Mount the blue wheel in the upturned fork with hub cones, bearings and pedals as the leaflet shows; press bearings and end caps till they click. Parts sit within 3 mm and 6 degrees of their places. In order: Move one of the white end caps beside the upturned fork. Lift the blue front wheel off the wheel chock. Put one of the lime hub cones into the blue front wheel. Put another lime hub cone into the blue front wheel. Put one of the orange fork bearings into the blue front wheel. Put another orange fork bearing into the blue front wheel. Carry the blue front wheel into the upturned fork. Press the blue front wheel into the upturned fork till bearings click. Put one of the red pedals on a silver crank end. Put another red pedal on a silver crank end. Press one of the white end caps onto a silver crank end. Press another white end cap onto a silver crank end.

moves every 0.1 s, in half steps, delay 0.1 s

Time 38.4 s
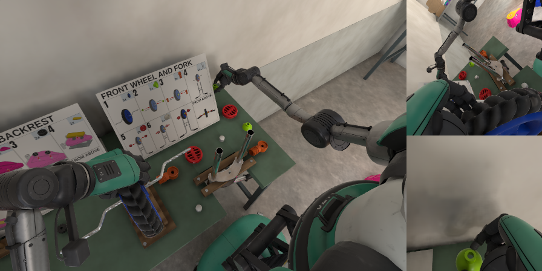C557 R522681434453588496494501600020t516521624i515568625m507544565r490541559l478541553e595628342 L462615291490598515417500445044t515483625i521424626m504424626r488425622l472429609e464603203

R499458498e494450496 L500454500e504462507
R501462502e495450497 L501458502e506462504
R500462500e495452497 L502460499e505462503
R502462499e494452496 L502460499e505462503
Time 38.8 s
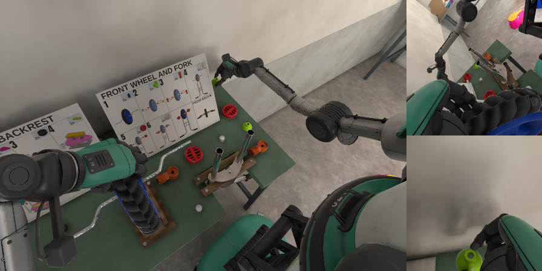C557 R522672434453588496494501600020t516521624i515568625m507544565r490541559l478541553e594620342 L462606291490598515417500445044t515483625i521424626m504424626r488425622l472429609e465597204

R501462497e494452496 L502458499e503462503
R501462497e495450497 L502458499e503462503
R502464499e493448498 L500458500e505462503
R502470499e491446499 L500464500500500500500e505462503
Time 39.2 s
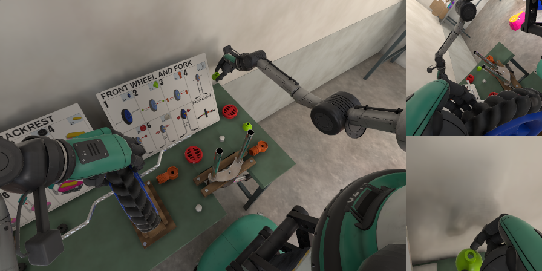C557 R522664434453588496494501600020t516521624i515568625m507544565r490541559l478541553e593610341 L462598291490598515417500445044t515483625i521424626m504424626r488425622l472429609e466589204

R502480499e492452501 L500476500e506470500
Re494476500
L502498499
R500502500
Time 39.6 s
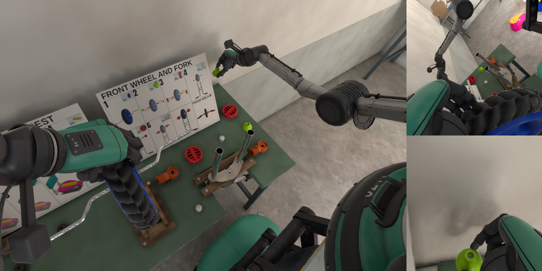C557 R522660434453588496494501600020t516521624i515568625m507544565r490541559l478541553e591600341 L461593291490598515417500445044t515483625i521424626m504424626r488425622l472429609e467583204

hold
hold
B500500497
B500500485
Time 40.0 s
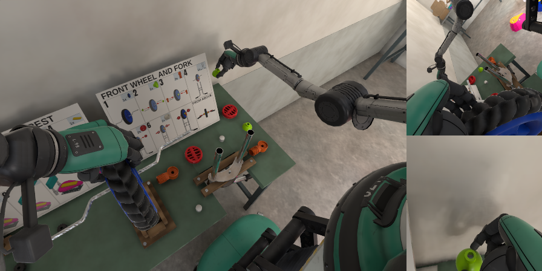C557 R522660434453588496494501600020t516521624i515568625m507544565r490541559l478541553e592601341 L461594291490598514416500445044t515483625i521424626m504424626r488425622l472429609e467584205

B500500469
B500500459
B500500462
B500500476
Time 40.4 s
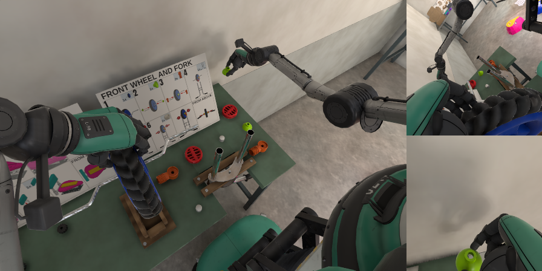C557 R536660437453588500502501600020t516521624i515568625m507544565r490541559l478541553e598601340 L465594299492598515413500452044t515483625i521424626m504424626r488424622l472429609e464584213

hold
hold
Lm501517494
hold
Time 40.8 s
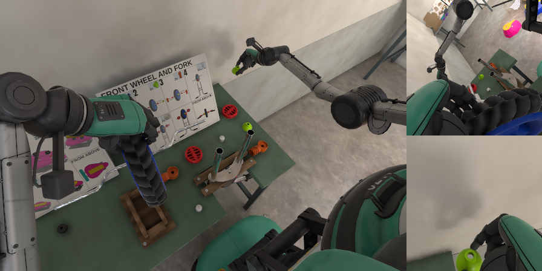C557 R544660439453588502506501600020t516521624i515568625m507544565r490541559l478541553e602601339 L467594304492598515411500455044t515483625i521424626m504424626r488424622l472429609e462584218

hold
R503502497 L503494503
R509514484496498508500 L508490518500496500500
R516528467491498516500 L513486538499492498500
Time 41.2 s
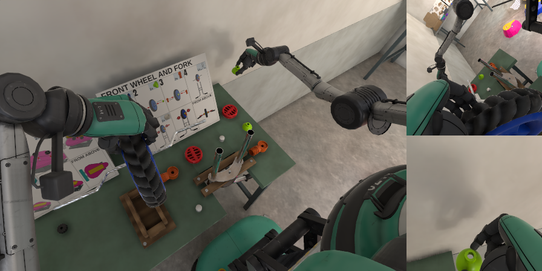C557 R544660439453588502506501600020t516521624i515568625m507544565r490541559l478541553e602601338 L467594304492598515411500455044t515483625i521424626m504424626r488424622l472429609e462584218

R525536454485498524500t501507499i500493498m500500501 L520478559499490496500
R526536447482498529500t501506500i500494499e550540466 L524474572497488497500
R526526445481498532500t502507499i501493498 L526474578497486497500
R523514448479500532500t501509499i501492498m500501499r500501499 L527474580499486496500
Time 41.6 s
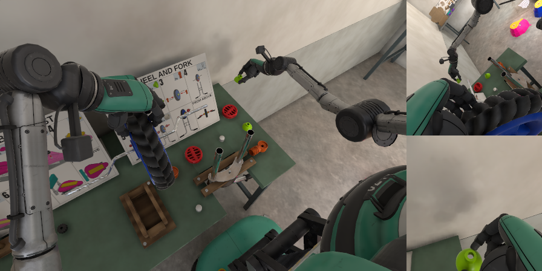C557 R547667430440580493504512599020t516521624i515568625m507544566r490541559l478541553e609609333 L470591315494599513414501449044t515483625i521424626m504424626r488424622l472429609e462584230

R517500450479502532500t501510499i502490498m500501498r500501498l500501499 L524474578499486496500
R514490453479502530500t500511498i501489497l500501498 L522474577499486496500
R509480457479502530500t500512498i501488497m500500498r500501498 L524474576499486496500
R504474463476502529500i501487497 L523474575499488496500
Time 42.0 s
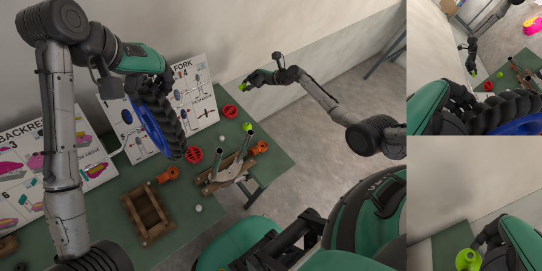C557 R551666418422560482500529596020t516521625i515567625m507545564r490542557l478542552e617616323 L475586334496600509420502440044t515483625i521424626m504424626r488424622l472429609e465581250

R501468464475504527500t501512497i502488497 L520478561499490498500
R499460466475506527500 L514484542502492499500
R495452466473506528500e521508482 L506490519
R489446468473504528500e526506489 L501494504502498499500
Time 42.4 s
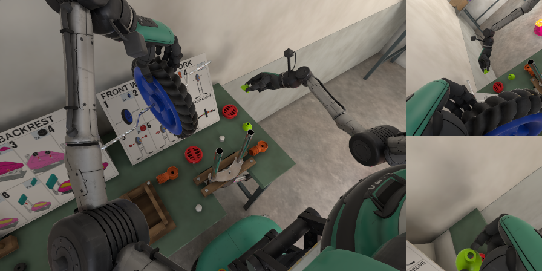C557 R551660411413543476497544590019t516522624i515567625m507544563r490543556l478542551e618618319 L479583346497600507424503435044t515483625i521424626m504424626r488424622l472429609e467578258

R484442472473504526500
R480440473472504524500
R477434474472504522500
R472432473470504523500e509500497
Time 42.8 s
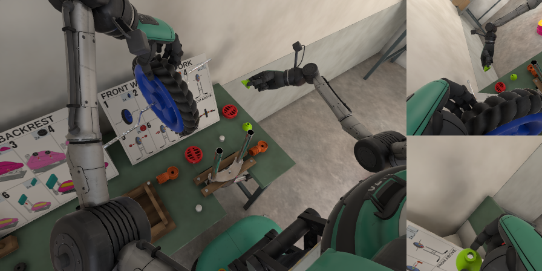C557 R547645404405519474491562578019t516522624i515567625m507544563r490543556l478542551e621620316 L479583346497600508425503434044t515483625i521424626m504424626r488424622l472429609e467578259

R468428475470504523500e509498501
R464426474469502521500
R456424470468500519500t500510498i502490497m500501499e494498506
R449424468468498517500t499509499i501491498e498496513
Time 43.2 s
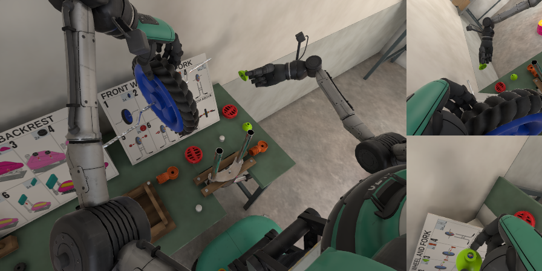C557 R541631399403501475484575564019t516522624i515567625m507544563r490543556l478542551e622620315 L479583346497600508425503434044t515483625i521424626m504424626r488424622l472429609e467578258

R444428466467496515500t499508499i501492498e487496513
R440436461467494513500t500507499i501493498m500500501e485494513
R450450464473494509500t501506499i501495499e497492516 Lt503454482
R465470470482494504500i501494499m500499502r500500501l501500501e499494511
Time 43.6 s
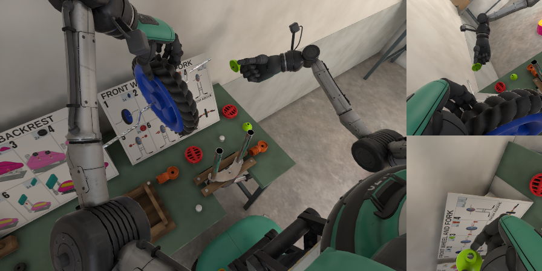C557 R528614391405483475474587541020t515521624i515567625m507545563r490543556l478542551e620619318 L479583346497600508425503434044t515483625i521424626m504424626r488424622l472429609e467578259

R484486482t501508499i501492499
R496496493498498501500t501506499i501494499m500499502
Rr500499501l500499501
hold
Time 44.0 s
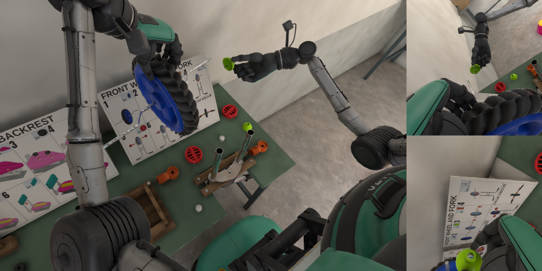C557 R525612387405481474472589536020t516521624i515568626m507544565r490543557l479542552e619619319 L479583346497600508425503434044t515483625i521424626m504424626r488424622l472429609e467578259

R498496501m500500501r500500501l500499501
R487490504500498500500
R471484508
R455478511497496497500
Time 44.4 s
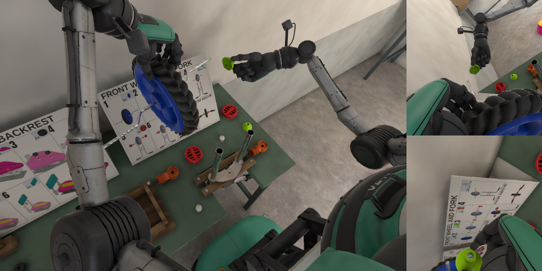C557 R524611388406481473472589536020t516521624i515568626m507544566r490542558l478540553e619618320 L479583346497600508425503434044t515483625i521424626m504424626r488424622l472429609e467578259

R444474510
R451480499499498498500e482482527
R464492487e501490516
R480498484t500507499i500493498e506496506
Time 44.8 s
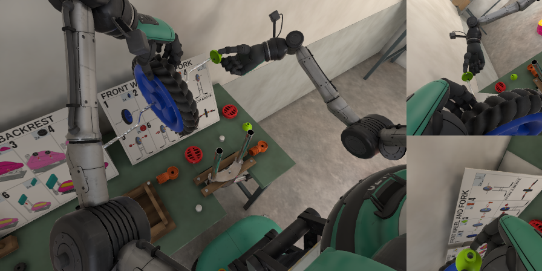C557 R513607389406482471473590534020t516521624i515568626m507544566r490542559l478540553e612614326 L478583346497600508425503434044t515483625i521424626m504424626r488424622l472429609e467578259

R489498487t500506499i500494498
R496498493
Ri501494499
hold
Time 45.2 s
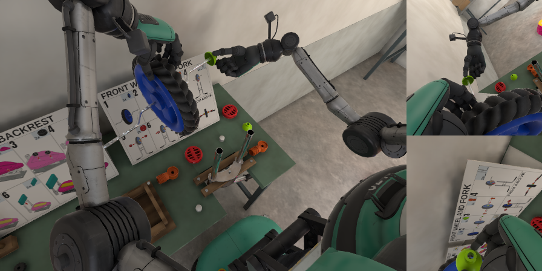C557 R510607387406482471473590534020t516521624i515568625m507544566r490542559l478540553e613614326 L479583346497600508425503434044t515483625i521424626m504424626r488424622l472429609e467578258

hold
R501500497
R499500496
R496500495501500497500
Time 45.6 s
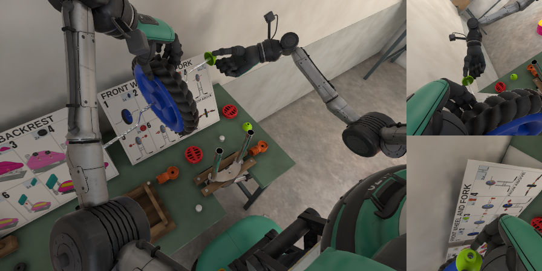C557 R510607387406483471473590534020t516521624i515568625m507544566r490542559l478540553e613614326 L479583346497600508425503434044t515483625i521424626m504424626r488424622l472429609e467578258

R496500493
R496500493
R496500493
R494498494
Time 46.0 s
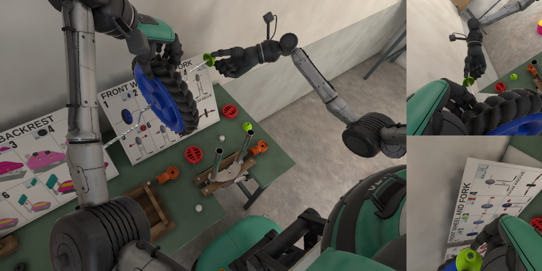C557 R509607386406484471474590534020t516521624i515568625m507544566r490542559l478540553e613614326 L479583346497600508425503434044t515483625i521424626m504424626r488424622l472429609e467578258

R494500494499500498500
R496500493
hold
Lm501518493
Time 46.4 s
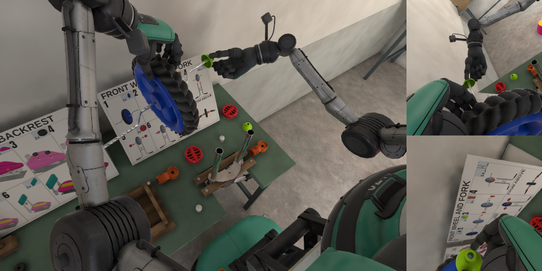C557 R508607384406485471475590534020t516521624i515568625m507544566r490542559l478540553e612614325 L479583346497600508425503434044t515483625i521424626m504424626r488424622l472429609e467578258

hold
hold
R491500492
R482500483e503500503
R473500475e506498506
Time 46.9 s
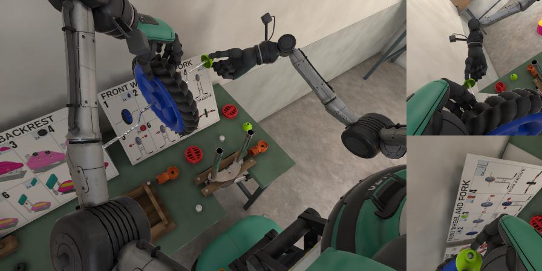C557 R507607384406485471475590534020t516521624i515568625m507544566r490542559l478540553e612614325 L479583346497600508425503434044t515483625i521424626m505424626r488424622l472429609e467578258

R469500470502498499500e501500502
R466500469
R468502468
R475500475e492502496
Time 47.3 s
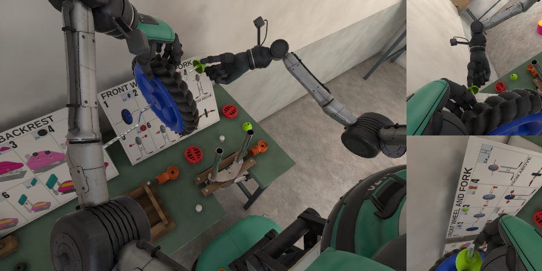C557 R501608378406485470475590535020t516521624i515568625m507544566r490542559l478540553e612614326 L479583346497600508425503434044t515483625i521424626m505424626r488424622l472429609e467578259

R481500481e501498502
R493500492
hold
R502500499
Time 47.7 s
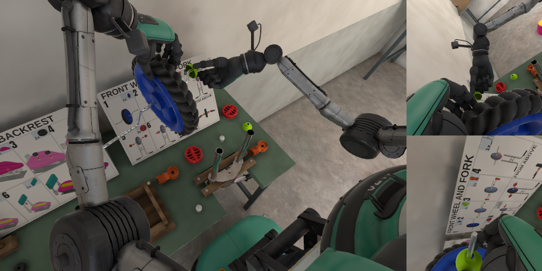C557 R496608374406485470475590535020t516521624i515568625m507544566r490542559l478540553e611614325 L479583346497600508425503434044t515483625i521424626m505424626r488424622l472429609e467578259

hold
Rt500504500i500495499 Lt504453481m500517493r500506499
Rt500501500i500498500
R502498499t500499500i500501500
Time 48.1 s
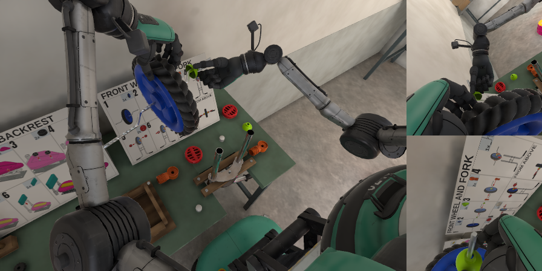C557 R496608374406485470475590535021t516520625i515568625m507544566r490542559l478540553e611614325 L479583346497600508425503434044t515483625i521424626m504424625r488424622l472429609e467578259

R511498507t500499500i500502500
R517496513t500498500i500502500
R520496516t500497500i500503500
R518496515t500496500i500506500m500499504r500498503l500500502
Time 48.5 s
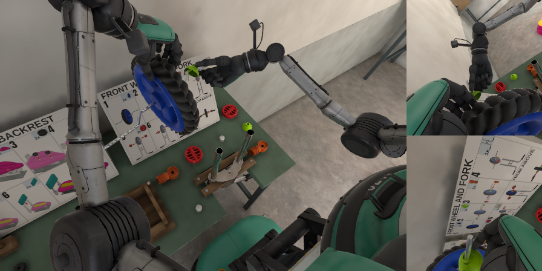C557 R499608376406485470475590535024t516518625i515571626m507544566r490542559l478540553e612614326 L479583346497600508425503434044t516483625i521424626m504424625r488425622l472429609e467578259

R511498509t500499500m500500506l500500503
Rm500500506r500499503l500500503
Rm500500504r500500502l500500503
Rr500500502
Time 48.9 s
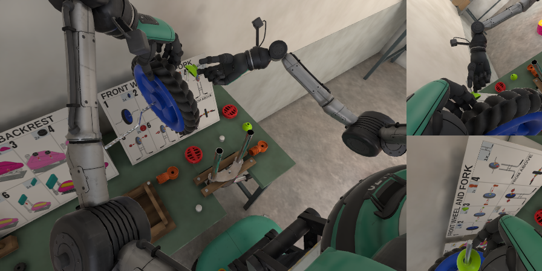C557 R500608378406485470475590535028t516517625i515576626m507544572r490540562l478540556e613614326 L479583346497600508425503434044t516483625i521424626m504424625r488425622l472429609e467578259

Rt499504500i500496500m500500502r500500504l501499503
Rt499510500i500491500
R501500497498502501500t499504500i500495500
R495498491t501507499i501494499m500500499r500500499l501500500 Lt502453482
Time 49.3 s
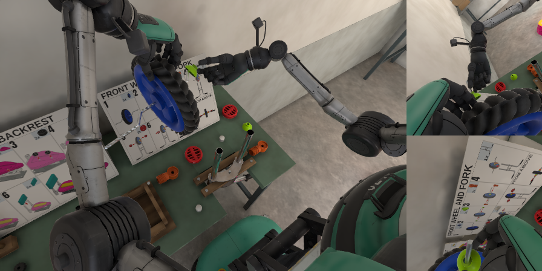C557 R500608378406485470475590535019t515523625i515571626m507543574r490540566l479539559e613614326 L479583346497600508425503434044t516483625i521424626m504424625r488425622l472429609e467578259

R488498483500500500500t500502500i500497500m499500500r500500501
R482498477t500505500i500495500
R477500474m500500501r500500501
R476500472t500502499
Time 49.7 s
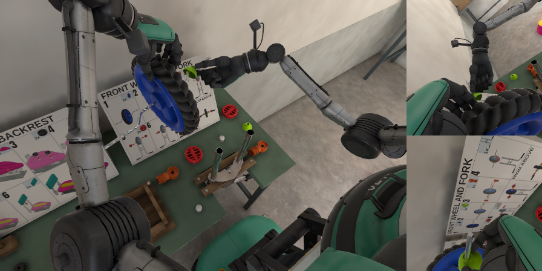C557 R497608374406485471475590534012t515528625i515566626m506543574r490540566l479539559e611615325 L479583346497600508425503434044t516483625i521424626m504424625r488425622l472429609e467578259

R478500473t501507498i501493498m500500499r500500499l500500499e500500500
R486498471t500502500i500498500m500501500l500499500e509500501
R496496470t500505499i500495498m500500499r500500499l500500499e509504495
R499496466500498500500t500505499i500496499m500500497r500500497l500500498e509508489
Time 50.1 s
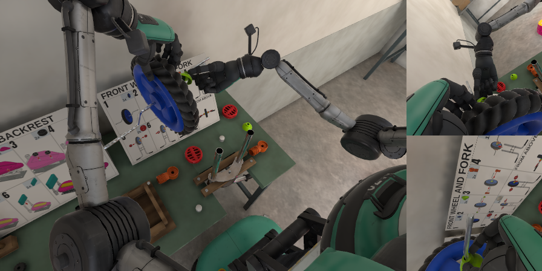C557 R493608368406485471475590534007t515531624i516562625m506544574r490540566l479539559e611615325 L478583346497600508425503434044t516483625i521424626m504424625r488425622l472429609e467578259

R501494466t500504499e513506496
R499494466m500500497r500500497l500500497e513504496
R496496468m500500497r500500497e508504491
R489498472m500500497l500501498
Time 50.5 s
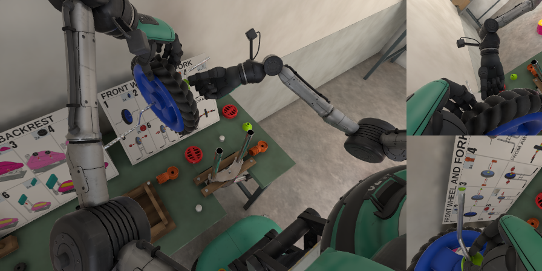C557 R494607362406485470475590534001t516534623i516558624m506544570r490540562l479539556e614616323 L479583346497600508425503434044t516483625i521424626m504424625r488425622l472429609e467578259

R484500476t499495501i499505501m500500502r500501503l500500502
R485500482i499506502m500501504
R492500490l500500502 Lt501453481r501506500
Rm500500502r500500502l500500502
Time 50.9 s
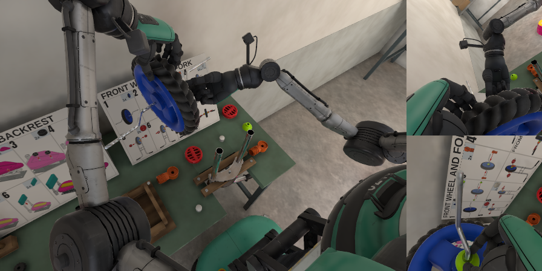C557 R491607357406485470475590534007t515531624i515563625m507544572r490541564l479539557e613617321 L479583346497600508425503434044t516483625i521424626m504424625r488425622l472429609e467578258

Rm500500501
R504498501t501496501i500503500m500499501 L502496499500498500500
R509498503t501491501i500509500l500500501 L503496501500490500500
R520502504t500486500i500514499 L503496503498480501500r501508499
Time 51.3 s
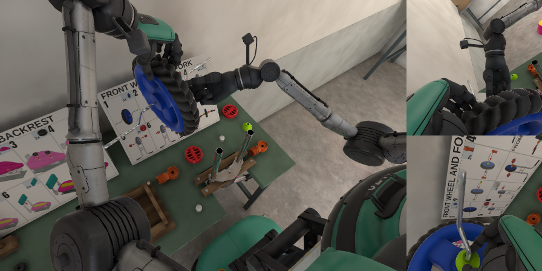C557 R491607357406485470475590534011t515528624i515565626m507544573r490541566l478539559e613617321 L479583346497600508426503433044t515483625i521424626m504424625r488424622l472429609e467578258

R537510498t500486500i500515500m500500501 L504494505498470501500
R555516494 L503494509499464503500
R568518496 L503494509499464503500
R575518502i500501500 L503494509498464501500
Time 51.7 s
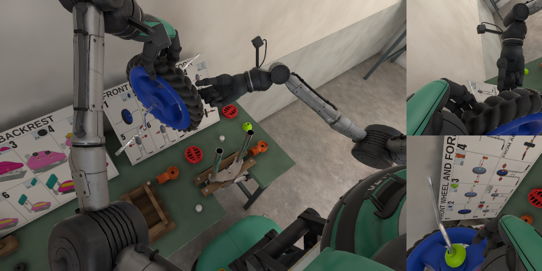C557 R500610357406485470475591534033t515514625i515581626m507544574r490541566l478539559e619618319 L479583348495600505442501418044t515483625i521424626m504424625r488425623l472429609e467578257

R573520511504496501500 L503496509496464501500
R567526518512492498500 L501496510496464501500
R553536525521488495500 L499496511498462501500
R541542526527484493500 L499494509497462499500
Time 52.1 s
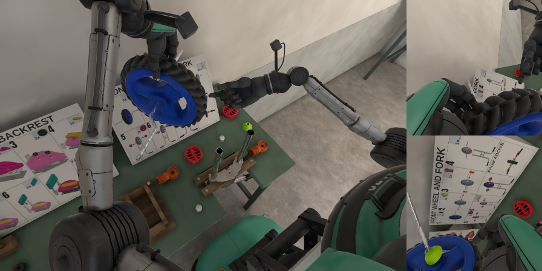C557 R514615360407488466474589539035t515513625i515581626m507544575r490541566l478539559e632618317 L479583350494600501466499406044t515483625i521424626m504424625r488425623l472429609e467578257

R537542528529480492500 L499496509497464499500
R539542527531480492500 L499496509498464501500
R539542529532482494500 L499496509498464501500
R539542529532482494500 L497494509496464499500
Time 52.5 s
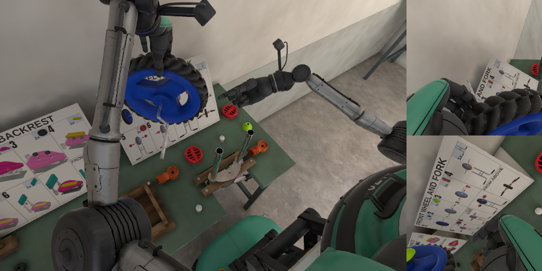C557 R522625366412501452472580553035t515513625i515581626m507544575r490541566l478539559e637615321 L478583352495600497493497400044t515483625i521424626m504424625r488425623l472429609e467578259

R541542528531480492500 L496494508496464499500
R542544530531480492500 L496496508497464499500
R542544530531482492500 L494496508497464499500
R544546530531482492500 L494496508497462499500
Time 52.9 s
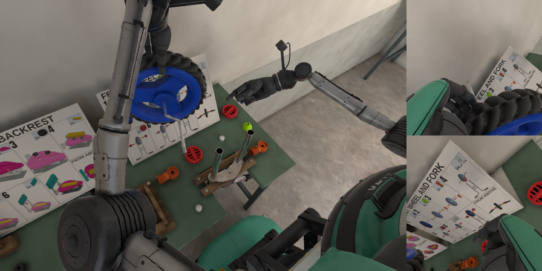C557 R532636373421519441466566567035t515513625i515581626m507544575r490541566l478539559e640612324 L477583354498600493523494403044t515483625i521424626m504424625r488425623l472429609e469576263

R544546530531482492500 L496496506497462499500
R544546532531482492500 L496496506497464499500
R546548531531482492500 L494494506497464499500
R546550529531480492500 L491496505497464497500
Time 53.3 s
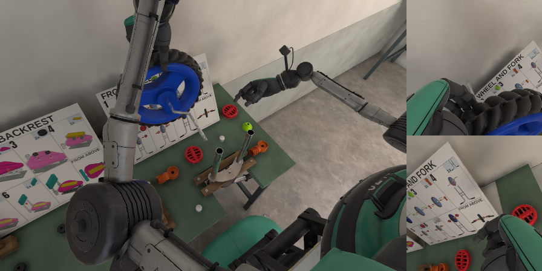C557 R542647380431536437459552575035t515513625i515581626m507544575r490541566l478539559e641611326 L476583356502600491548492413044t515483625i521424626m504424625r488425623l472429609e471575267

R543550528532480494500 L493496504497464497500
R541550528532482494500 L493496504499464498500t503453481m501517494r500508498
R541552526533482491500 L492496503499464498500
R540552525533482491500 L492496503499464496500
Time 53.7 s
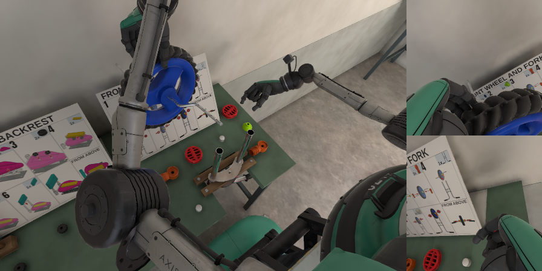C557 R550657385440551438451538578035t515513625i515581626m507544575r490541566l478539559e640610328 L474583357506599492567490427044t515483625i521424626m505424625r488425622l472429609e473574269

R539550523531482492500 L494496500499464496500
R534550520531482492500 L494496500499464496500
R531550517531480492500 L492496501499462496500
R527550512531480492500 L492496501499462496500
